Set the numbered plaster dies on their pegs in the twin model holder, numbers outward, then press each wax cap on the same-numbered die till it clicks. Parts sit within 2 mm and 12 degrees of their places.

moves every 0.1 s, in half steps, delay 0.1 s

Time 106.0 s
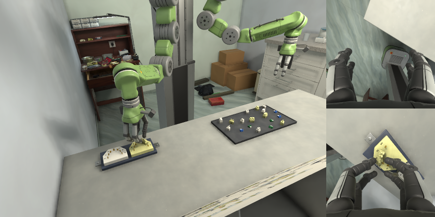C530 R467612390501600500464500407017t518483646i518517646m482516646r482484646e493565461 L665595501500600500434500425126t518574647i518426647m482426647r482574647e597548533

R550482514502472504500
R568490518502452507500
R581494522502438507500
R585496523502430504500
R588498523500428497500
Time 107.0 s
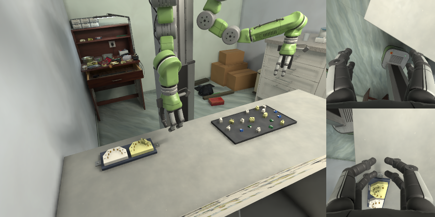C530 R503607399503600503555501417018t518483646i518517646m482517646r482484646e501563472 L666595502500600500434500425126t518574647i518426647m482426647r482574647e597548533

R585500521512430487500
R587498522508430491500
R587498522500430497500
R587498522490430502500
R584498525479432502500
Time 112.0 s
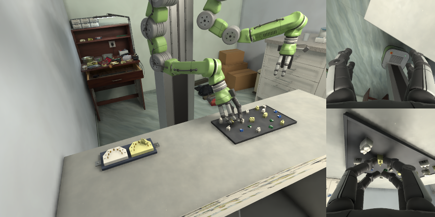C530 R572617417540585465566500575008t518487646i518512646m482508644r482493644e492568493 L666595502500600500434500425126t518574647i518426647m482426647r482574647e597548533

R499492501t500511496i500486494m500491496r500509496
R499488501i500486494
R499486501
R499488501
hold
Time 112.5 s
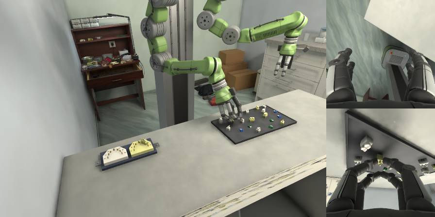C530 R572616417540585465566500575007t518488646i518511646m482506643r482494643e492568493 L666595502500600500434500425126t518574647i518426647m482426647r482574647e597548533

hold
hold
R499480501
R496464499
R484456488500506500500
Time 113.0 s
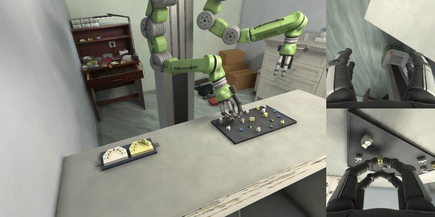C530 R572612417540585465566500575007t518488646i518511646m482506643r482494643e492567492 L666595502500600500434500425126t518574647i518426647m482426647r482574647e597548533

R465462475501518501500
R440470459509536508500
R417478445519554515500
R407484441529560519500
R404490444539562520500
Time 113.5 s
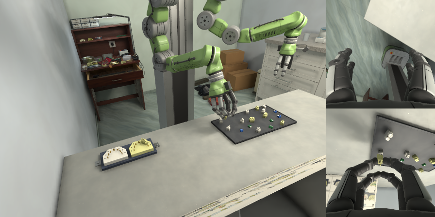C530 R558604407524590464584499554007t518488646i518511646m482506643r482494643e496566490 L666595502500600500434500425126t518574647i518426647m482426647r482574647e597548533

R403494449543560519500
R401494453544560515500
R393494456540562508500
R382494459533566503500
R373496462516570501500
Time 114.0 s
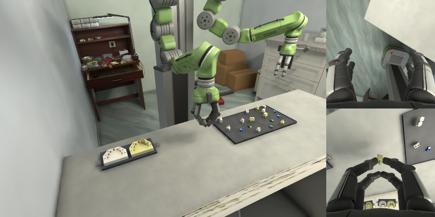C530 R531603395501600493600499502007t518488646i518511646m482506643r482494643e506562471 L666595501500600500434500425126t518574647i518426647m482426647r482574647e597548533

R371498468499572501500
R374500476480570509500
R382500484469566518500e487518537
R389500491465562528500
R394502493464560532500
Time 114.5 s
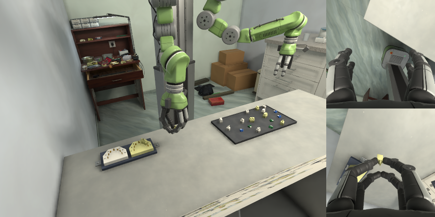C530 R499603387490598485583500444007t518488646i518511646m482506643r482494643e502563469 L665595501500600500434500425126t518574647i518426647m482426647r482574647e597548534

R394502495468558536500
R392504497474560536500
R397504501482556527500
R408506504491548519500
R431506506496532510500
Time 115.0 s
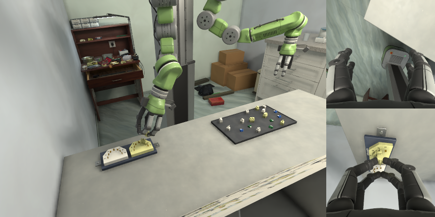C530 R472604386455587479545501411007t518488646i518511646m482506643r482494643e501566475 L666595501500600500434500425126t518574647i518426647m482426647r482574647e597548533

R455506507499516504500
R478504506
hold
R501500501499500501500
R501500501
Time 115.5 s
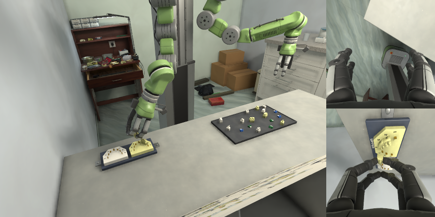C530 R463605387451585483535502406007t518488646i518511646m482506643r482494643e500567473 L666595502500600500434500425126t518574647i518426647m482426647r482574647e597548533

hold
hold
R499508501
R500516503
R500520503
R501518501
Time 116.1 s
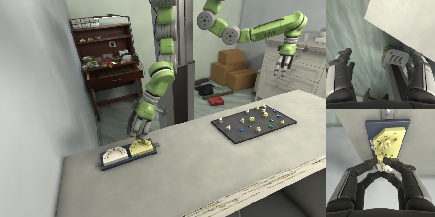C530 R464607387450585483534501406007t518488646i518511646m482506643r482494643e501567473 L666595501500600500434500425126t518574647i518426647m482426647r482574647e597548533

R501514501
R503510503
R502508504
R500508503
R499510501
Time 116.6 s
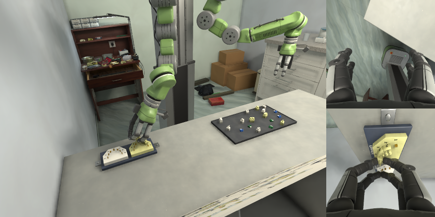C530 R464611387450585483535501406007t518488646i518511646m482506643r482494643e501568474 L666595501500600500434500425126t518574647i518426647m482426647r482574647e597548533

R499510501
R499506501
hold
hold
hold
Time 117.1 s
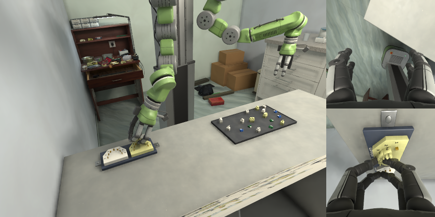C530 R464613387450585483535501406007t518488646i518511646m482506643r482494643e501568474 L666595502500600500434500425126t518574647i518426647m482426647r482574647e597548533

hold
Rt500506497i500493497m500496498r500505498
Rt500501500i500499500m500499500r500501500
Rt500499500i500501500m500501500r500499500
Rt500498500i500501500m500501500r500498500
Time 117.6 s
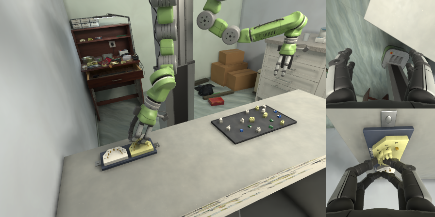C530 R464613387450585483535501406009t518487646i518512646m482507644r482494644e501568474 L666595502500600500434500425126t518574647i518426647m482426647r482574647e597548533

Rt500498500i500502500m500502500r500498500
Rt500498500i500502500m500502500r500498500
Rt500498500m500502500r500498500
Ri500502500m500504501r500495501
R500500503t500499500m500506502r500494502
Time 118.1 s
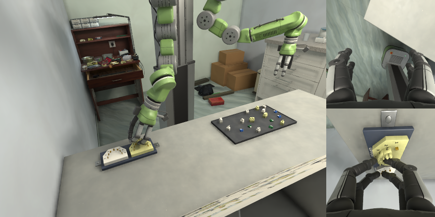C530 R464613387450585483535501406014t518484646i518515646m482509644r482491644e501568474 L666595501500600500434500425126t518574647i518426647m482426647r482574647e597548533

Ri500502500m500506502r500494502
hold
Rt500499500m500503501r500497501
hold
hold
R499482501
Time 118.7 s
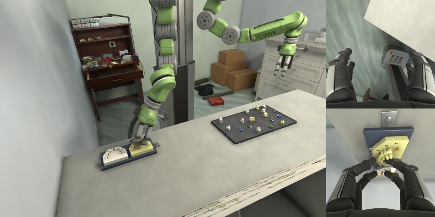C530 R464613387450585483535501406018t518483646i518517646m482516646r482484646e501568474 L666595501500600500434500425126t518574647i518426647m482426647r482574647e597548533

R501466501
R511458503500498500500
R527462506501496499500
R558470511503492494500
R592478516504488490500
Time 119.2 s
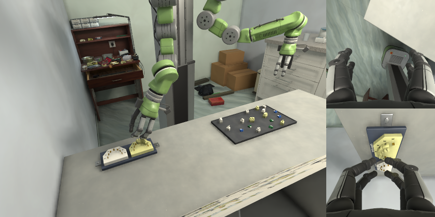C530 R468605388451586482537502407018t518483646i518517646m482516646r482484646e501567474 L666595501500600500434500425126t518574647i518426647m482426647r482574647e597548533

R614484520505484486500
R625488523507484484500
R631494522508482483500
R632496521510480484500
R631496522510478484500
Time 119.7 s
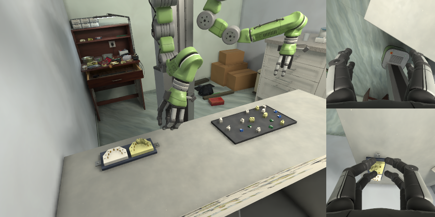C530 R500602393464591481550501413018t518483646i518517646m482516646r482484646e503565477 L666595502500600500434500425126t518574647i518426647m482426647r482574647e597548533

R631498522510478484500
R632498524511478483500
R632498524511478483500
R632498521512478484500
R632500521512480484500
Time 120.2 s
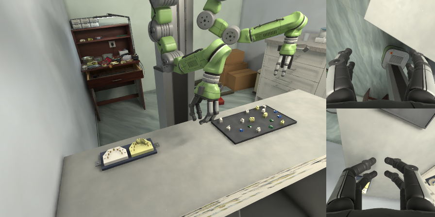C530 R534601399480596484566501425018t518483646i518517646m482516646r482484646e507564473 L666595502500600500434500425126t518574647i518426647m482426647r482574647e597548533

R632500521512482484500
R632500521514484486500e551486463
R632500521512486487500e557482460
R633500522512488487500e563480463
R632502524514490486500
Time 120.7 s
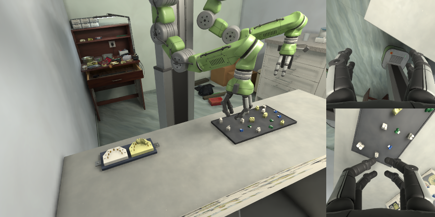C530 R568602405491599492576502435018t518483646i518517646m482516646r482484646e520560464 L666595502500600500434500425126t518574647i518426647m482426647r482574647e597548534

R632502521514492486500
R631504520514494486500
R631506520512496487500
R628510520511500486500
R621514518511500486500
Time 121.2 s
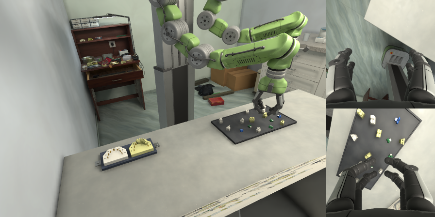C530 R603603411501600504580502440018t518483646i518517646m482517646r482484646e539554454 L666595502500600500434500425126t518574647i518426647m482426647r482574647e597548534

R601518516510500487500
R577524512507502490500
R544526509504502493500
R518522504
R503512500
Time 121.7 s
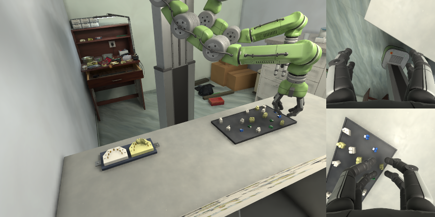C530 R624609414507599511579501439018t518483646i518517646m482517646r482484646e553546450 L666595502500600500434500425126t518574647i518426647m482426647r482574647e597548534

R497504500
hold
hold
hold
R497508500
R497518500
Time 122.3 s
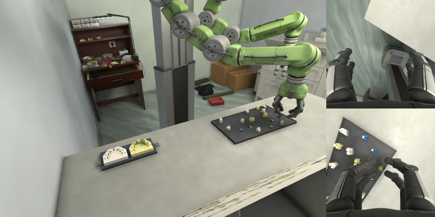C530 R624610414509599511579500439018t518483646i518517646m482517646r482484646e553546450 L666595502500600500434500425126t518574647i518426647m482426647r482574647e597548534

R497524500
R497522500500502500500
R499520501
R499516501
R496514502
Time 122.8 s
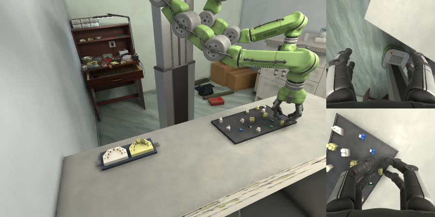C530 R624616414508599511579500438018t518483646i518517646m482517646r482484646e554546449 L666595502500600500434500425126t518574647i518426647m482426647r482574647e597548534

R497508500
hold
R496500502
hold
hold
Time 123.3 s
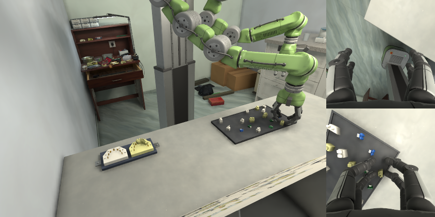C530 R624618414508599511579500438018t518483646i518517646m482517646r482484646e554546449 L666595502500600500434500425126t518574647i518426647m482426647r482574647e597548534

hold
R497498500
Rt500502500i500498500m500498500r500502500
Rt500505500i500496500m500496500r500504500
hold
Rt500505500i500496500m500496500r500505500
Rt500505500i500496500m500496500r500505500
Rt500505500i500496500m500501500r500499500
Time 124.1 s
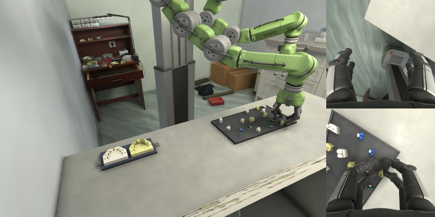C530 R624619414508599511579500438009t518488646i518513646m482513646r482487647e554546449 L666595502500600500434500425126t518574647i518426647m482426647r482574647e597548534

Rt500505500i500496500m500501500r500499500
Rt500505500i500496500
Ri500496500
Ri500495500
Rt500502499i500497499m500496499r500504499
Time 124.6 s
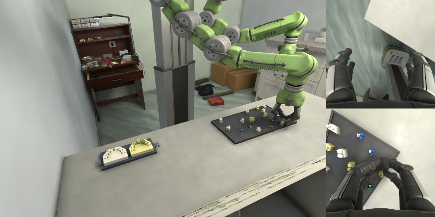C530 R624618414508599511579500438000t518495647i518508647m482514647r482487647e554546449 L666595502500600500434500425126t518574647i518426647m482426647r482574647e597548534

R497494500t500503498i500495497m500494498r500506498
R497488500
R497484500t500504498i500495498m500494498r500506498
R497484503
hold
R496496502i500495498
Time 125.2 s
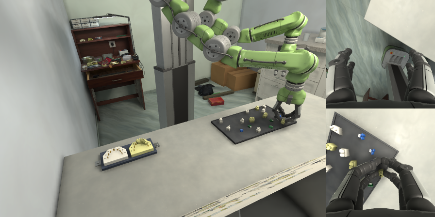C530 R624616414509599511579500438000t518495646i518508646m482512646r482488647e554546449 L666595502500600500434500425126t518574647i518426647m482426647r482574647e597548534

hold
hold
hold
R497480500
R494462500500498500500i500496498
R480450498500492500500
